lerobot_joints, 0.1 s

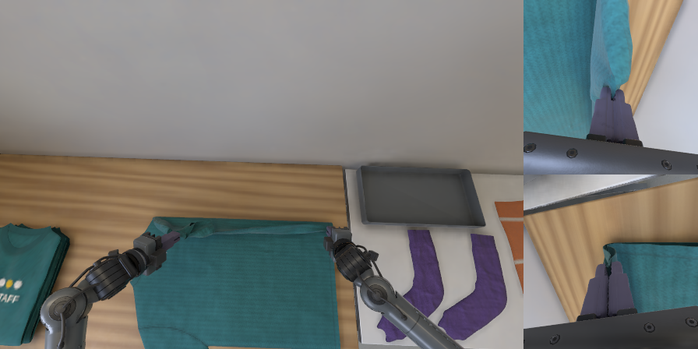R joints -18 42 -39 114 12 -52 -45, 339 -232 65, 52 1 -85, -85 0 -52, 6. L joints -39 10 25 126 -61 -32 -48, 292 270 157, 54 -36 -76, 80 -8 60, 3. Torso joints 591. Base. Head 2 69. Camera 216 2 899, 36 1 -93, 3 -100 0
{"right_j1.pos": -17.8, "right_j2.pos": 42.3, "right_j3.pos": -38.6, "right_j4.pos": 113.7, "right_j5.pos": 11.5, "right_j6.pos": -52.1, "right_j7.pos": -44.8, "right_grip.pos": 6, "left_j1.pos": -38.9, "left_j2.pos": 10.2, "left_j3.pos": 25.0, "left_j4.pos": 126.2, "left_j5.pos": -60.9, "left_j6.pos": -32.1, "left_j7.pos": -47.7, "left_grip.pos": 3, "t1.pos": 591.5, "forward.pos": 0.0, "left.pos": 0.0, "turn_left.pos": 0.0, "pan.pos": 1.9, "tilt.pos": 68.8}

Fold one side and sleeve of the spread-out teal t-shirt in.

{"right_j1.pos": -18.0, "right_j2.pos": 43.2, "right_j3.pos": -44.3, "right_j4.pos": 112.8, "right_j5.pos": 23.4, "right_j6.pos": -47.5, "right_j7.pos": -50.2, "right_grip.pos": 8, "left_j1.pos": -43.0, "left_j2.pos": 8.2, "left_j3.pos": 26.3, "left_j4.pos": 124.3, "left_j5.pos": -58.9, "left_j6.pos": -26.8, "left_j7.pos": -60.1, "left_grip.pos": 0, "t1.pos": 590.9, "forward.pos": -0.1, "left.pos": 0.0, "turn_left.pos": 0.0, "pan.pos": 1.9, "tilt.pos": 68.8}
